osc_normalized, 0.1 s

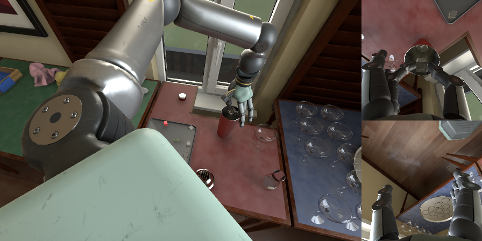R 423 -541 1082, 0 0 -100, 0 100 0, 126, tips 0 -75 145, 23 74 147, 0 74 147, -23 74 147. L 559 287 934, -1 0 -100, 10 100 0, 19, tips 0 20 145, 23 -78 145, 0 -17 146, -23 -78 145. Base. Head 52 53. Camera 100 57 1479, 37 47 -80, 79 -62 0

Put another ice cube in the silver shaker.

[0.000, 0.000, 0.000, 0.000, 0.000, 0.000, -1.00, 0.000, 0.000, 0.000, 0.000, 0.000, 0.000, 0.000, 0.000, 0.000, 0.000, 0.000, 0.000, 0.000, 0.000, 0.000, 0.000, 0.000, 0.000, 0.93, 0.000, 0.000, 0.000, 0.000, 0.000, 0.000, 0.000, 0.000, 0.000, 0.000, 0.000, 0.000, 0.000, 0.000, 0.000, 0.000, 0.000]
